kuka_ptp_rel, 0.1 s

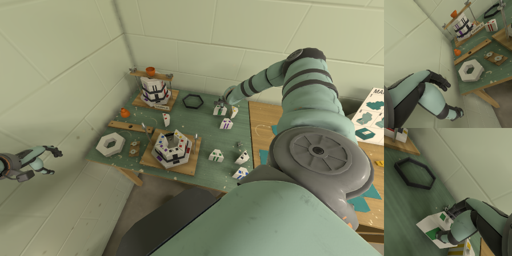R joints 80 78 -126 84 44 -28 115, 487 -533 72, 0 0 -100, 85 -53 0, 31, tips 13 17 104, 17 61 105, 4 61 105. L joints 30 57 -23 114 76 -85 48, 488 259 192, 0 0 -100, -94 34 0, 50, tips 13 -8 105, 17 -71 106, 4 -71 105. Torso joints 302. Base. Head -33 50. Camera 94 -43 642, 49 -35 -80, -54 -84 4

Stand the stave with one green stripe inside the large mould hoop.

R: PTP_REL {A1 1.36, A2 1.48, A3 -0.16, A4 2.68, A5 -3.31, A6 3.51, A7 -5.01}
R: GRIP(15.6)
L: PTP_REL {A1 0.06, A2 -0.05, A3 -0.05, A4 -0.08, A5 -0.01, A6 -0.02, A7 -0.01}
L: GRIP(51.1)
